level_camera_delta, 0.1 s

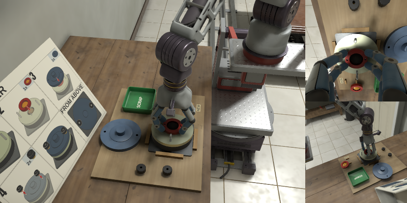R 57 648 612, 1 100 0, -99 1 16, 40, tips 19 -28 146, 18 28 146, -18 29 146, -18 -29 146. Base. Camera 720, 0 67 74, 100 0 0

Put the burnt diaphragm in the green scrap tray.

R499484500500500500485t499514496i500479494m500478494r500521494 B500500500
